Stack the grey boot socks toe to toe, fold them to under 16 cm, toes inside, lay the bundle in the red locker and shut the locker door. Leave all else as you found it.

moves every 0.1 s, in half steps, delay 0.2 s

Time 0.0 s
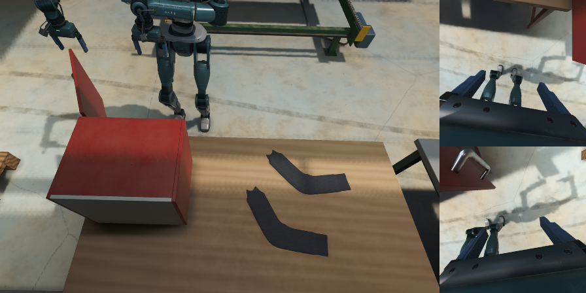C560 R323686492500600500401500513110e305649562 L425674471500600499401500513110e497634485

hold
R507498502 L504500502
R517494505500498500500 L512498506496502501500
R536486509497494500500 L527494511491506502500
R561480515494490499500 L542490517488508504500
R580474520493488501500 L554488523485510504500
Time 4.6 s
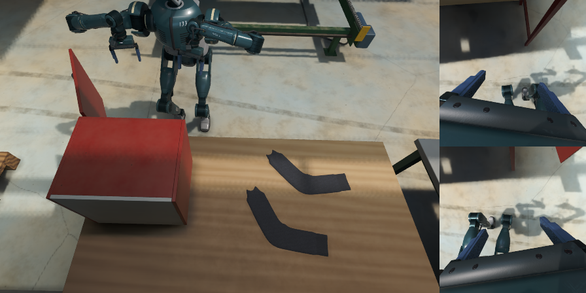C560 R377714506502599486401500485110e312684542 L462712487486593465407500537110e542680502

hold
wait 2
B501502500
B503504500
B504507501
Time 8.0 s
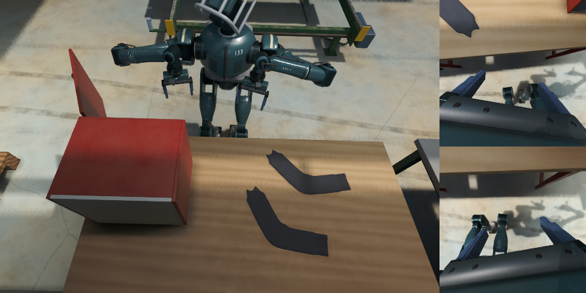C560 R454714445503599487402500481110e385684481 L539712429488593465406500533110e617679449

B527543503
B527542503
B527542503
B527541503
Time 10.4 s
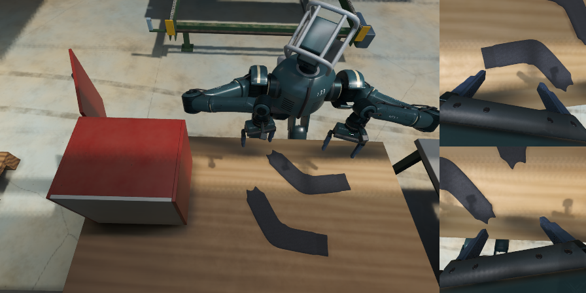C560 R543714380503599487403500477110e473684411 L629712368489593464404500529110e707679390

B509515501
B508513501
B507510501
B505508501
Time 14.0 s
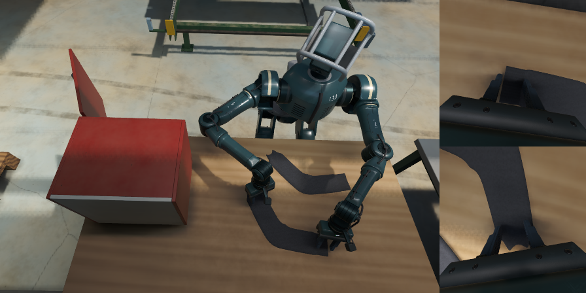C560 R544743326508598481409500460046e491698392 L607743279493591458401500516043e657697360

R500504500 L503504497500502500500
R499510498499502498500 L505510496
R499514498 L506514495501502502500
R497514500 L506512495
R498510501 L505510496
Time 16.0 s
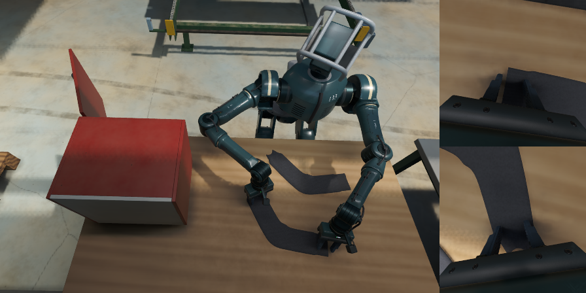C560 R544747326509598480408500461046e490700393 L608745277492590458402499518043e658699360

R499508498500500500490 L486510501502500499490
R499508498500500500490 L487510503502500499490
R500508500501500502490 L488510504502500499491
R497508500501500502490 L490510503502500499492
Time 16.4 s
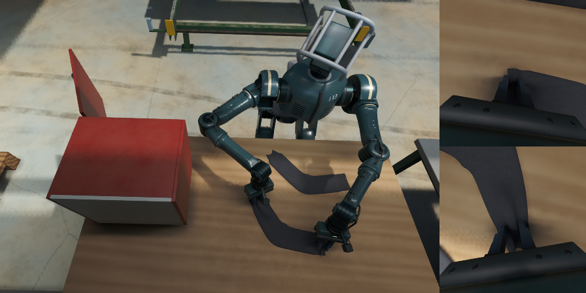C560 R544747326509598480408500461024e490700393 L605745278492590458402499518020e655699360

R499508498501500502492 L497510500502500499495
R499508498500500500493 L500510500
hold
R500502500500498500495 L503502503
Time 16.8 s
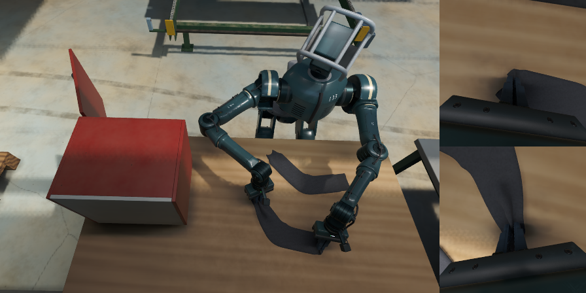C560 R544747326508598480408500461005e490700393 L603745278492590458402500518004e654699360

R501494504 L503492507
R503478507 L509472514500500500490
R507460512 L514450520
R511450514 L520440528500498500500
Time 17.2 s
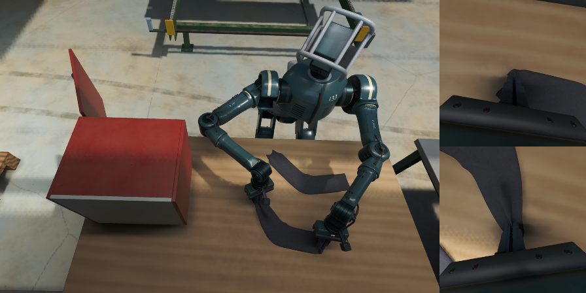C560 R544746327508598480408500461003e490700393 L604744279492591458402500518003e655698360

R512448518501500502500 L525442537
R519452526503498500500 L532454549502494499500e567472503
R523462535504494502500 L541466560501492502500e579478505
R530476543504490502500 L545482569501490502500e582490509
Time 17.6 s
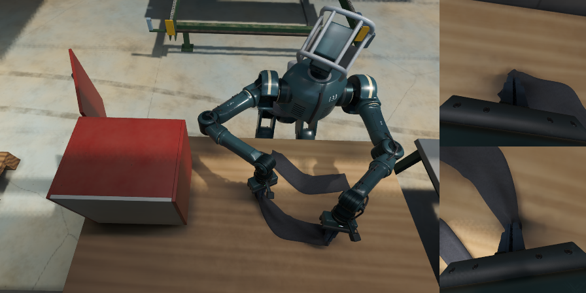C560 R546736330508598480408500460003e490696393 L608732286493590458401500517003e665693360

R533484548504488502500 L549494573502488499500e578492514
R536490553505488503500 L552498577502486499500e572494516
R538496559507488505500 L553498578502486499500
R538496559505486503500 L553496578503488500500
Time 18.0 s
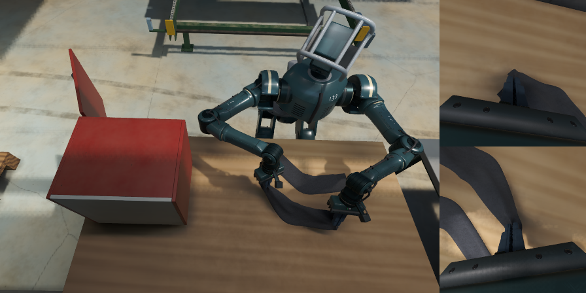C560 R553731339508598484411500454003e490694393 L617729301496590457400500509003e682690362

R539498561507486502500 L551498579503486500500
R539498558507486502500 L550498578502486499500
R538498557505486503500 L549498576502488499500
R536498553505486503500 L547496570502488499500e547492526
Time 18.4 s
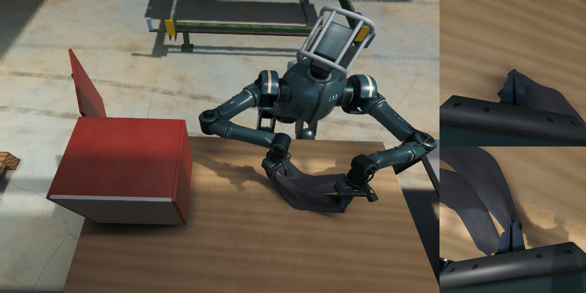C560 R561730352507599488416499446003e492693391 L628728317499590457400499500003e697690366

R529498546505488503500 L541498560502488499500
R521498532504492502500 L530500543502492499500
R514498520503496500500 L517500527
R506500511 L507500512
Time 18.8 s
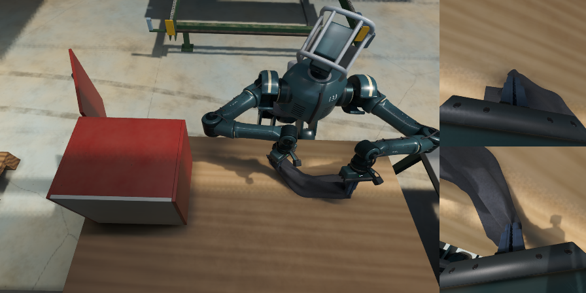C560 R567730363505600492421499439003e495692388 L637728331503590457400500492003e707689372

Re501490502 L503500503500498500500
hold
hold
hold
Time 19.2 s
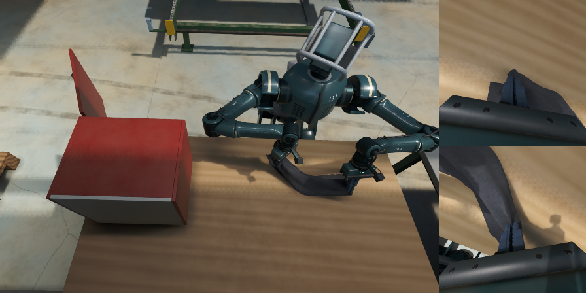C560 R569729364505600493422500438003e495691387 L639728333504590458400500491003e709689373

R501504502 L501506502
R503512507500498500500 L503512507
R506522513 L507522515
R508532519 L510532522
R512538524 L513540526
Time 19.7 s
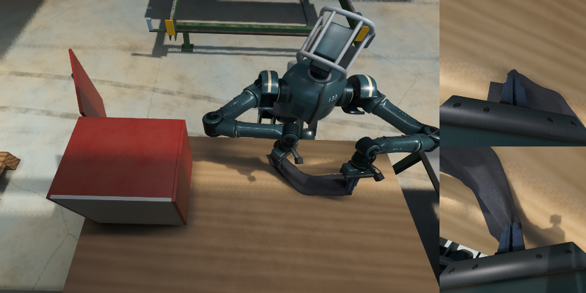C560 R569730365505600493422500438003e495690388 L639729334504590457400500491003e710690374

R511540527 L513542528
R510536525 L513538528
R509530524 L510532525
R506524521 L508526522
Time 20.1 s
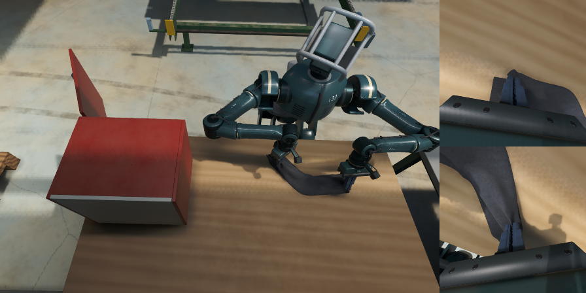C560 R571738370505600493422500437003e496694387 L641736339504590457400500491003e713694376

R505520519 L505520519
R504514512 L503514513e505500503
R503508507500500500521 L505510506500500500521
L511504504
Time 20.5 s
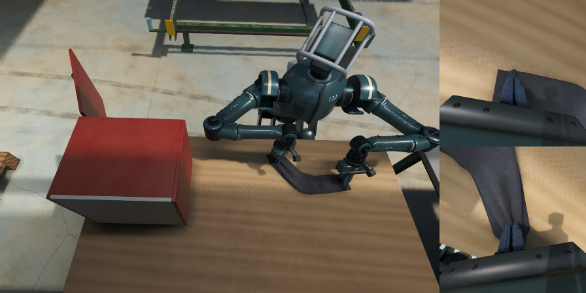C560 R573743374505600493422500437003e496696387 L643742344504590457400500491003e715697378

R501502502500500500539 L519502505503500500538
L523500502
L523500502500498500500
L514500501
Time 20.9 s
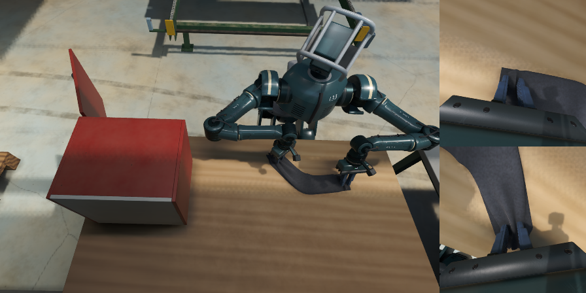C560 R573745375505600493422500438025e496697386 L645743345504591458400500491024e718697380

hold
hold
R498490501 L503498500500502500500
R498480501500502500506 L508498501
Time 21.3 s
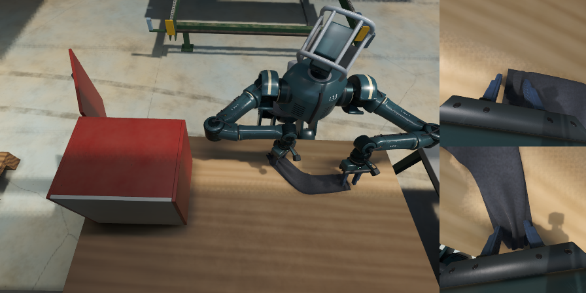C560 R573745375505600493422500438046e496697386 L648743345504591458400500490044e720697382

R497468503502510499500 L518498503
R498462504504520499500 L524500504
R493472508507542497500 L531498503
R492488512512564496500 L537490504
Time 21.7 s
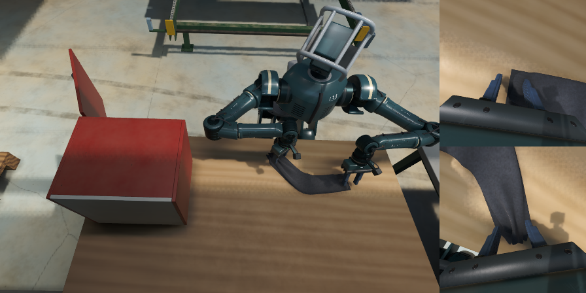C560 R573740376505600494419501441052e496695387 L651743346503591458400500491044e722697384

R491498515513576494500 L541474506
R493500516513578494500e485494517 L545458505502502499500
R493500516513578494500 L547452503507508499500
R491500515515580496500 L548448502514516499500
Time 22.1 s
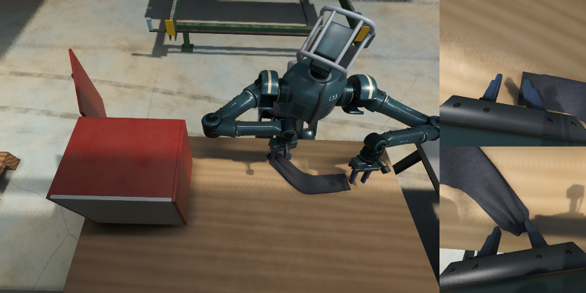C560 R571737378507600499402507484052e494693388 L659739347503591458400499491044e728696391

R493502513513578494500 L548448502519522498500
R496508514512576496500 L550450501520524499500
R498516510512570496500 L547454501520522499500
R501524504510560497500 L540462501519520498500
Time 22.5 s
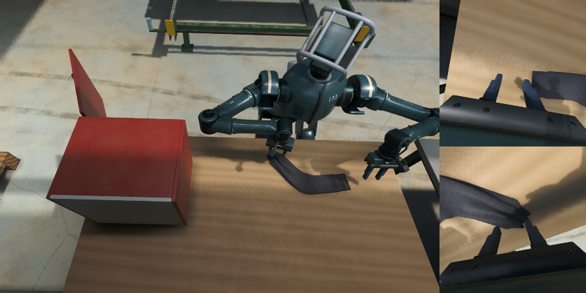C560 R569737381512599504409510541052e491693393 L669729348499595467400501504044e733693400

R501524502507544497500e492504509 L527472501513514497500e505488509
R504516502506528498500 L518482501507508499500
R503506500
L503498500
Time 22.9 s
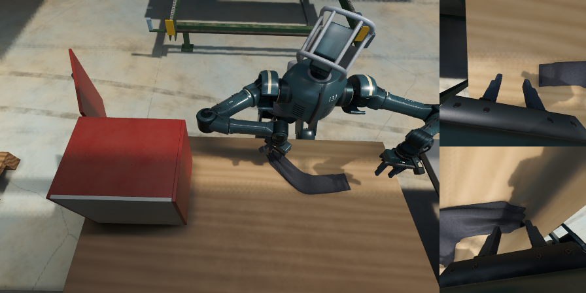C560 R570742382516599505432507573052e488695395 L676721348496598478401500517044e735691403

R500500500500500500500
hold
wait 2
R500508500
R500514500
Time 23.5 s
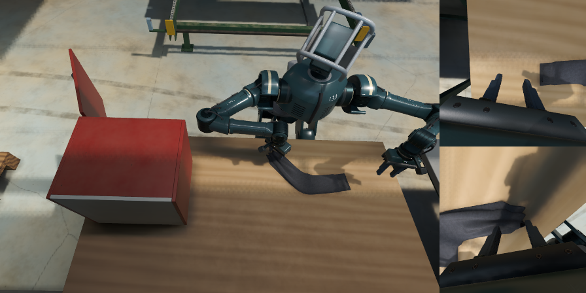C560 R570742382516599505434507575052e488695396 L677720348496598479402500517044e735690404

R501518502500502500500
R503516500
R501512502
R500508500
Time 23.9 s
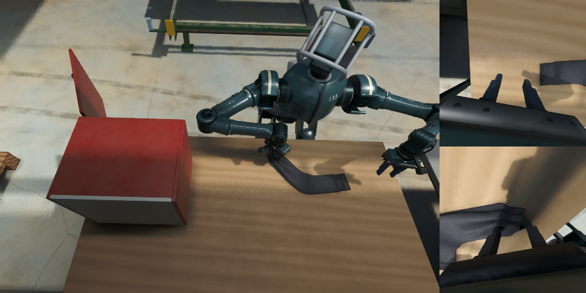C560 R570745382516599505435507575052e488696396 L677720348496598479402500517044e735690404

R500506500
R500506500
R500506500
R500506500
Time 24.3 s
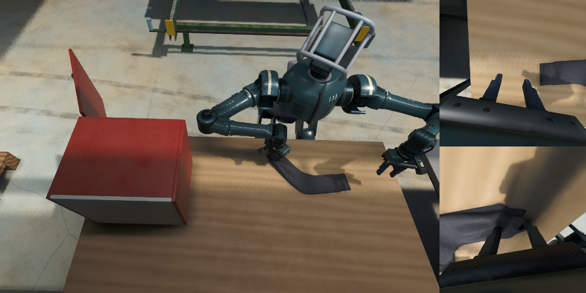C560 R570747382516599505435507575052e488697395 L677721348496598479402500517044e735690404

hold
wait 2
R505504493500500500490
R511504488500500500490
R513504484500500500490
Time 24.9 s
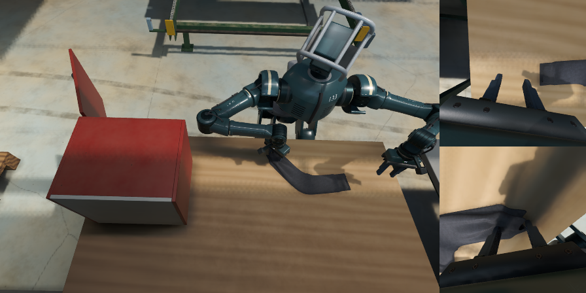C560 R570747382517599505435507575051e488697396 L677721348496598479402500517044e735690404

R512506483501500502490
R511506486501500502490
R511506488500500500490
R508506491500500500490
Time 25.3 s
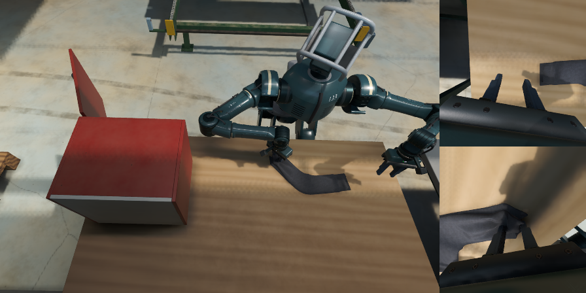C560 R573747379516599504435508575028e490697393 L677720348496598479402500517044e735690404

R502506496501500502490
R500506500503500500491
R498506501503500500494
R500500500501498502500
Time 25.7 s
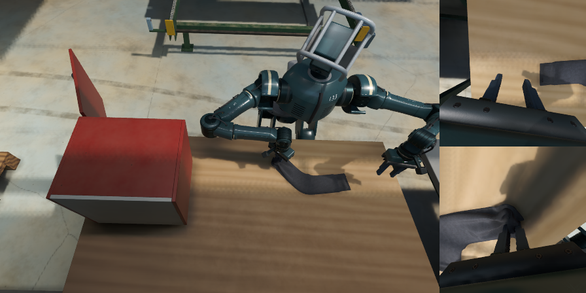C560 R574747378516599504435508575009e492697391 L677721348496598479402500517044e735690404

R502490499504496505500
R505472493506494508500
R510456490509492511500
R520446484511490514490
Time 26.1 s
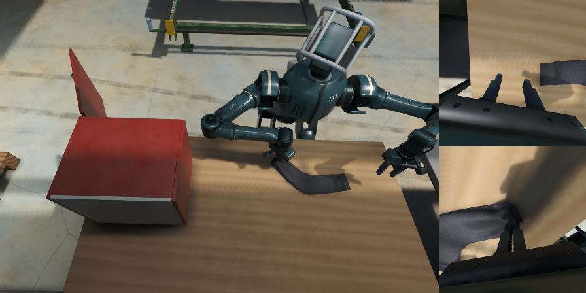C560 R575745378515599506433505574006e493697390 L677721348496598479402500517044e735690404

R531446475513488516500
R540450467513488516500
R545460463510488515500
R548470461510488515500
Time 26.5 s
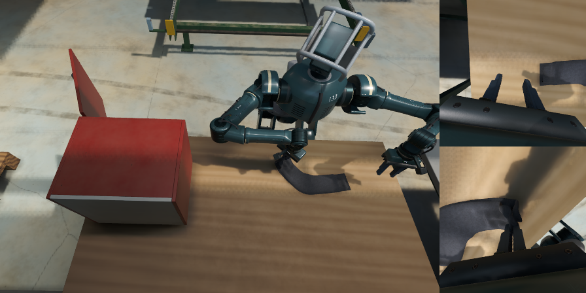C560 R580734373504599515428492569005e503691381 L677720348496598479402500517044e735690404

R551478458511488514500e583462463
R553486457511490514500e585450472
R552494456509490514500e589448479
R552506456509488514500e595454484
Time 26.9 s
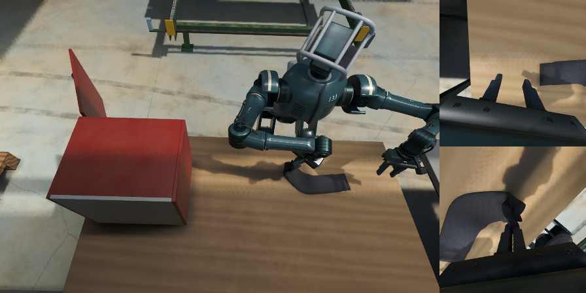C560 R590728365492597523424479561005e520684371 L677721348496598479401500517044e735690404

R552514456511488514500e598470488
R547522462511490514500e595486490
R540528467510490512500e589500492
R531534475509488514500e580506497
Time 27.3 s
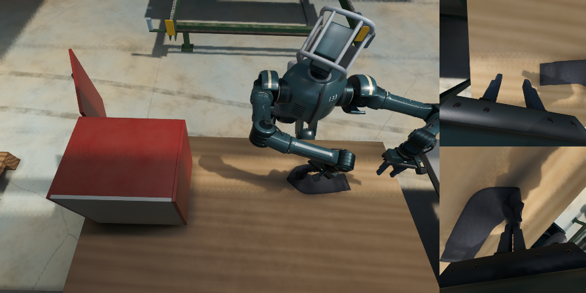C560 R601729356480593530422466553005e540675367 L677720348496598479401500517044e735690404

R525538480509490514500e572512500
R517538486507492512500e555520502
R511536491508492509500e544524500
R505526496505492506500e527520499
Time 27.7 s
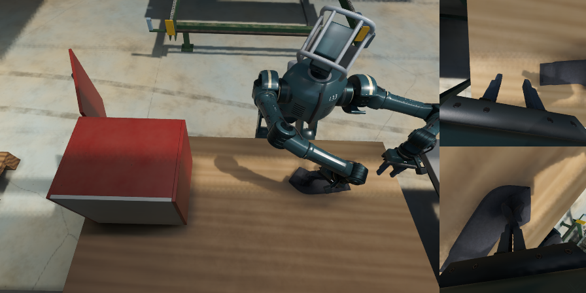C560 R608736351469588535423455545005e558676367 L677721348496598479401500517044e735690404

R503516497503496503500
R502508499501498502500
hold
hold
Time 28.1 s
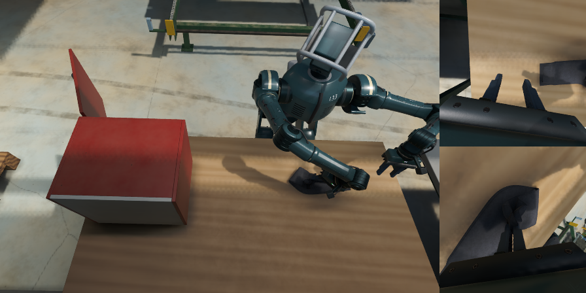C560 R609741350464586536423451540005e564680367 L677720348496598479402500517044e735690404

hold
R501494502500500500515
R501490502501500502537
R500492500
R500496500
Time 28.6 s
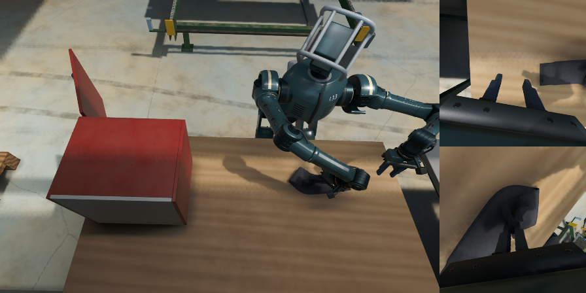C560 R609741350464586536423451540014e565681367 L677721348496598479402500517044e735690404

hold
hold
hold
hold
